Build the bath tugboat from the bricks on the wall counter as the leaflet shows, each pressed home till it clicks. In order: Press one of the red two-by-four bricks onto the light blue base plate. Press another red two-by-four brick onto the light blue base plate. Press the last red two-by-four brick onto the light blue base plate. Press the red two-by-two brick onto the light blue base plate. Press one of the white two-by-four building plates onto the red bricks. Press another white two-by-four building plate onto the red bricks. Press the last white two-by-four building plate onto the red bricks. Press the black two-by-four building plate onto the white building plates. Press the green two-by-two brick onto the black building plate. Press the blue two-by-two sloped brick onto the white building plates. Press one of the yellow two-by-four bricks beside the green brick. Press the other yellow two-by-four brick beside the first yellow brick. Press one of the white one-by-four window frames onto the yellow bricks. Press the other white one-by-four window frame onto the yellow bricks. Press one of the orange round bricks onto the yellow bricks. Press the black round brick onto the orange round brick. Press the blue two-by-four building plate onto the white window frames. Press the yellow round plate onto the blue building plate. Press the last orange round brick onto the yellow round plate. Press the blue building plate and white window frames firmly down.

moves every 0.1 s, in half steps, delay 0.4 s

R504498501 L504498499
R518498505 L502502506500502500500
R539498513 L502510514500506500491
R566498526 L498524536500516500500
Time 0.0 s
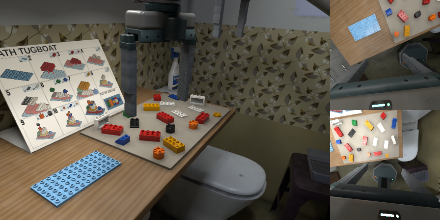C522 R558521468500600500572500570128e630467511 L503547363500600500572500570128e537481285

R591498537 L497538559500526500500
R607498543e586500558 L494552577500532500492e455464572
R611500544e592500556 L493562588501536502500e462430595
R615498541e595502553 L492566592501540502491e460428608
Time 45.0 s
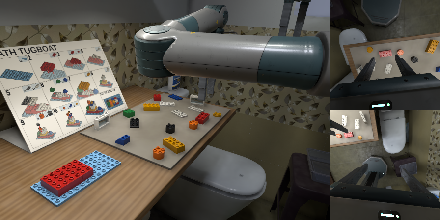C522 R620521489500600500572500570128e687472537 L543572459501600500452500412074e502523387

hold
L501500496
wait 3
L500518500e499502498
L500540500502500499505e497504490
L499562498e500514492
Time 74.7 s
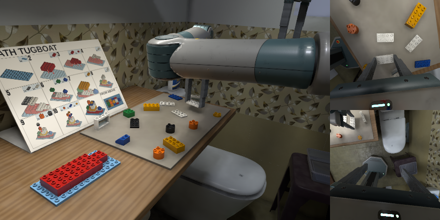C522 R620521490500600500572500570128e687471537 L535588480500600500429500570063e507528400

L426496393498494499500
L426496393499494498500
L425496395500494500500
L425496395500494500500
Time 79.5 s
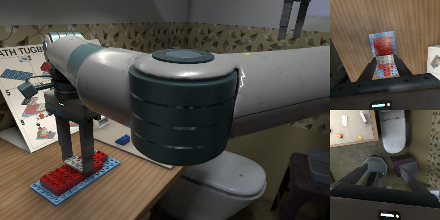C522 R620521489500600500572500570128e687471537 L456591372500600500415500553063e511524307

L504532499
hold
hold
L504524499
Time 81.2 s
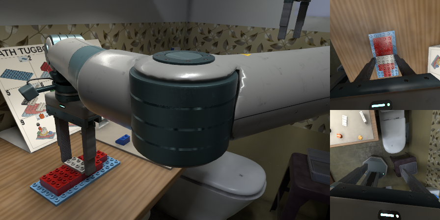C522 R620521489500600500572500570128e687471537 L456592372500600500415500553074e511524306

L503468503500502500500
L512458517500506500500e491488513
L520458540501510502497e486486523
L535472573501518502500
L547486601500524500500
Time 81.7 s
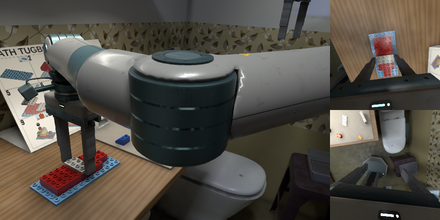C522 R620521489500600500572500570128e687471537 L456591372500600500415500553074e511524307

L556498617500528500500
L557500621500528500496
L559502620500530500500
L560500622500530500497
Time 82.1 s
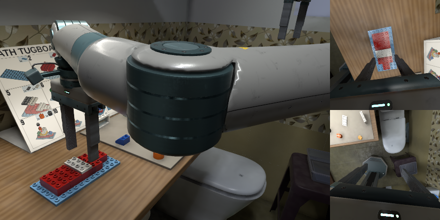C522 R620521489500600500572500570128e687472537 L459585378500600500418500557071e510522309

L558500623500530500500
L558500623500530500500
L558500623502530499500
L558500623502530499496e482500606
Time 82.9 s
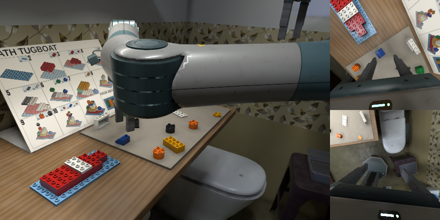C522 R620521489500600500572500570128e687471537 L478586420500600500443500582064e500525338

L559502620502530499500
L558500623502530501500
L557500621502530501500
L557500621501530502496
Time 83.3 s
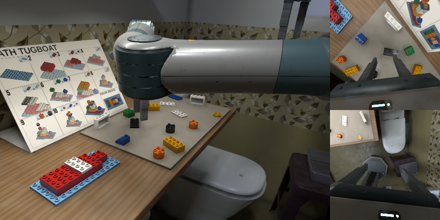C522 R620521489500600500572500570128e687471537 L487586441500600499458501591060e498525357

L557502621500530500500
L557502621500528500500
L556502617502528501500
L551500606502526501500
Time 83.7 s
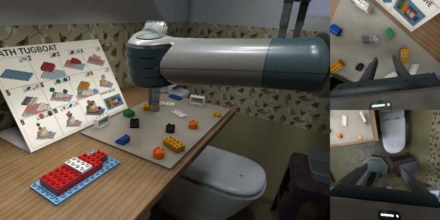C522 R620521489500600500572500570128e687471537 L497587463500600500476500597055e500526378

L539504580502520501500
L526508551502512501497
L511510524502506501500
L505506509
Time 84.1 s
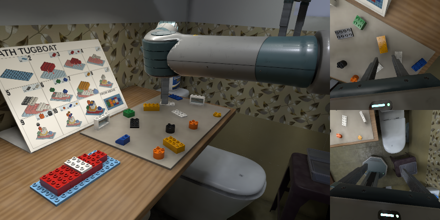C522 R620521490500600500572500570128e687471537 L507587484500600499493501600051e507526399

hold
hold
L501498498500500500500
hold
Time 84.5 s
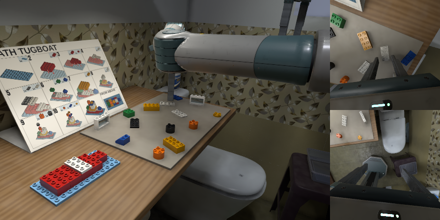C522 R620521490500600500572500570128e687471537 L512589496500600500503500600048e512526410

hold
hold
hold
L499498496
L498498494
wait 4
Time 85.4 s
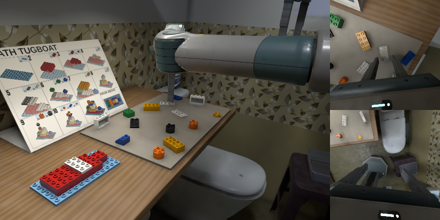C522 R620521490500600500572500570128e687471537 L512589496500600500503500600048e512526411

L501514498
L503528495
L503536495
L501532496
L501518498
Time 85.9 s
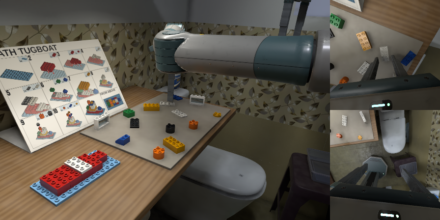C522 R620521490500600500572500570128e687471537 L512589496500600500503500600048e512526410

hold
L502500499
L501500498500500500460
L501500498500500500460
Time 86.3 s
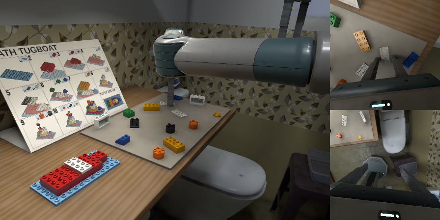C522 R620521490500600500572500570128e687471537 L512595495500600500503500600048e512529410

L501498498500500500464
hold
L501494498
L501474498
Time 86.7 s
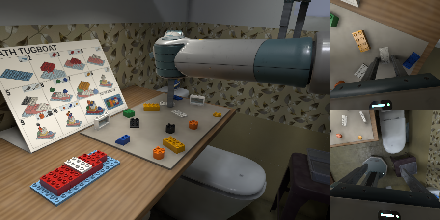C522 R620521489500600500572500570128e687471537 L512596495500600500503500600036e512530410

L498452492500498500500
L488446468500492500500
L475454439500484500500
L462472407500476500500
L452484389499472498500
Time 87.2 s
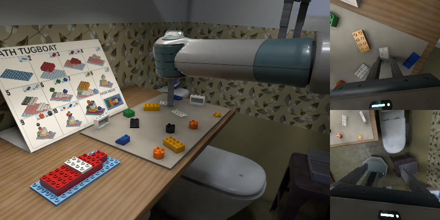C522 R620521490500600500572500570128e687471537 L512595495500600500503500600031e512529410

L449492378499468498500
L450494375499466498500
L450494375500466500500
L450494375498468501500
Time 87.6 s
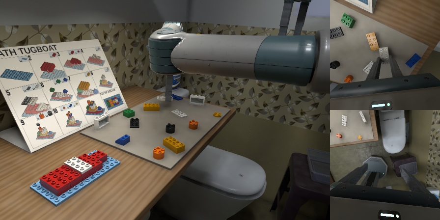C522 R620521490500600500572500570128e687471537 L509587487499600500495500600031e507526401

L448494376498468499500
L449494378499466498500
L449494378499466498500
L449494378500466500500e500492389
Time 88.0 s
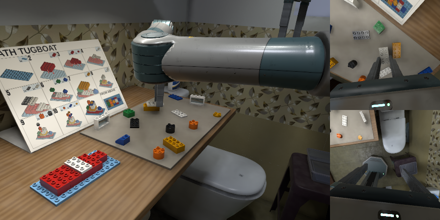C522 R620521489500600500572500570128e687471537 L499586466500600501476499597031e501526380

L450494375498468501500e505492392
L450494375498468501500e510492395
L450494377498466501500e514492400
L449494378500466500500
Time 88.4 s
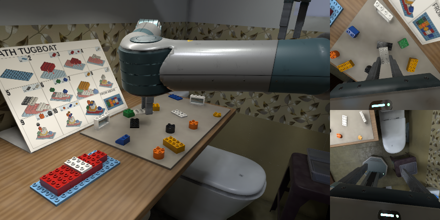C522 R620521489500600500572500570128e687471537 L490585444500600501456500590031e498526359

L449494378500466500500
L449494378500468500500
L450494377498468501500
L452494381498468501500
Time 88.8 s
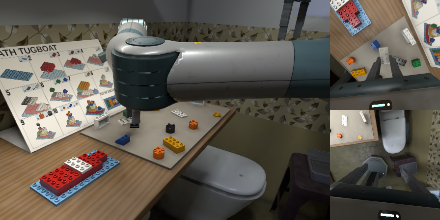C522 R620521489500600500572500570128e687471537 L481585423500600500439500580031e500524340

L459496398498472501500
L467502418500476500500
L481512449
L493520475
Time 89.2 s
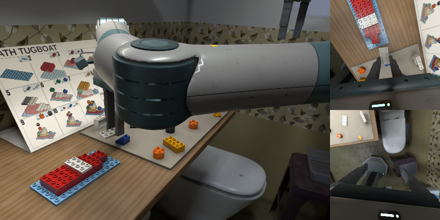C522 R620521489500600500572500570128e687471537 L471584401500600500425500566031e504523323

L500518492498498501500
hold
hold
hold
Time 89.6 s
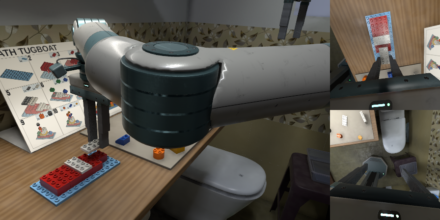C522 R620521489500600500572500570128e687471537 L464585386500600500416500554031e508523313

hold
hold
hold
hold
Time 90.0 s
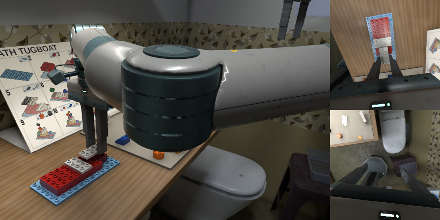C522 R620521489500600500572500570128e687472537 L464587385500600500415500553031e508523312

L502496501
L505496503
hold
L505496503
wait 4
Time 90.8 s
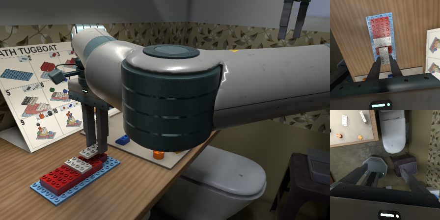C522 R620521489500600500572500570128e687471537 L464587385500600500415500553031e508523312

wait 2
L502498499
L502500499498500499500
L501510498
L503518497
L501518498
L502510499
L502506499
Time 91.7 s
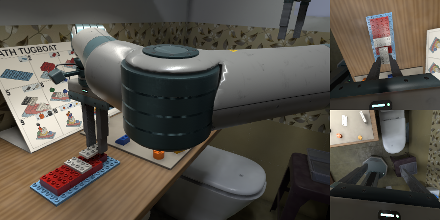C522 R620521489500600500572500570128e687471537 L464587385501600499415501553031e508523313

L504508501
L504512499
L504520499
L504528499
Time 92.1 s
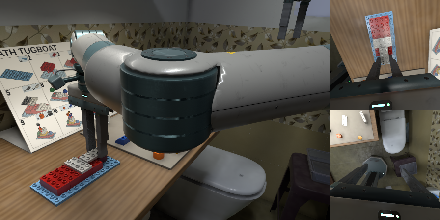C522 R620521489500600500572500570128e687471537 L464591385501600499415502553031e508524313

L504534499
hold
hold
hold
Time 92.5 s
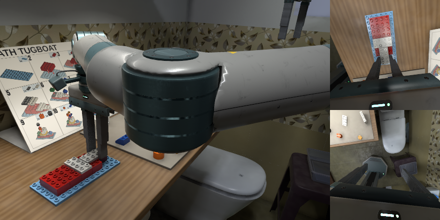C522 R620521489500600500572500570128e687471537 L464591385500600499415501553031e508525313

L504526499
L504514499
L504502499
L504498499
hold
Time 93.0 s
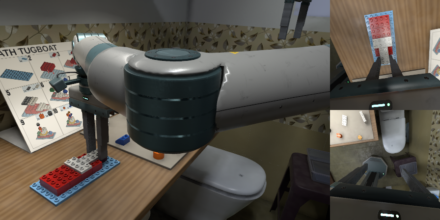C522 R620521489500600500572500570128e687472537 L464592385500600499415500553031e508525313

hold
hold
hold
L504498501499500498511
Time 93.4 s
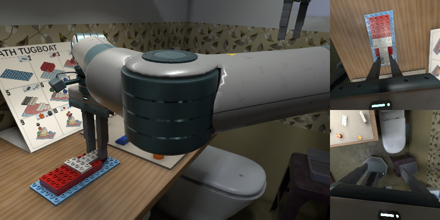C522 R620521489500600500572500570128e687472537 L464592385501600499415501553031e508525313

hold
hold
hold
L502494499
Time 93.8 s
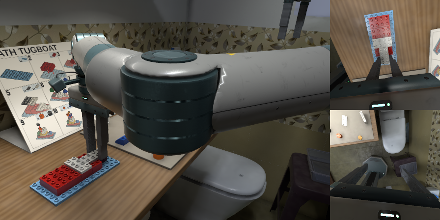C522 R620521489500600500572500570128e687471537 L464592385501600499415501553033e508525313

L502482499501500502500
L503468503502500501503
L513460517503502503500
L528460538502504501505e491486517
L547474567501508502500
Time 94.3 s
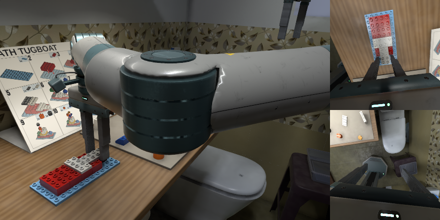C522 R620521489500600500572500570128e687471537 L464592385502600499415502553042e508525313

L563488592500510500505
L574498607500514500500
L577502610500514500504
L577502610500514500500
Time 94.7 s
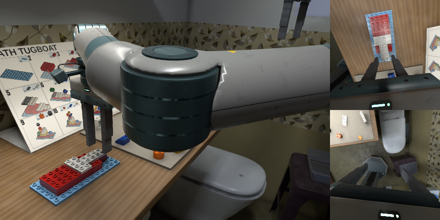C522 R620521489500600500572500570128e687472537 L466586387500600500416500554048e508523313

L579502610500512500505
L578502612500514500500
L578502612502514499504
L578502612502514499500e484504607
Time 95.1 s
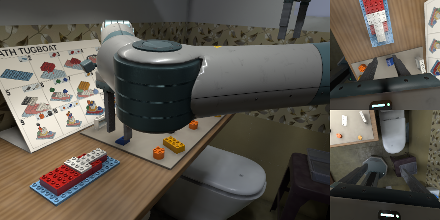C522 R620521489500600500572500570128e687472537 L477585405500600500420500560057e504524324

L577502610502512499504
L579502610500514500500
L577502610500514500505
L577502610500514500500
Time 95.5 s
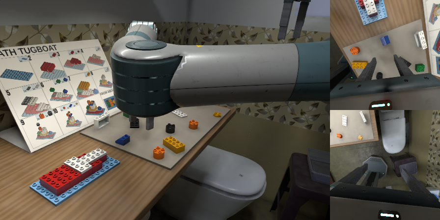C522 R620521489500600500572500570128e687472537 L490586424500600500425500566066e500526340

L577502610502512499504
L577502609502514499500
L570502600502512499500
L555506579500510500500
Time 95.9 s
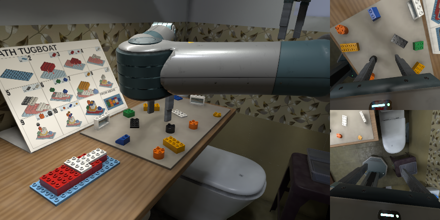C522 R620521489500600500572500570128e687472537 L504587444500600500431500572075e498526359

L537508554
L521506527502504501500
hold
hold
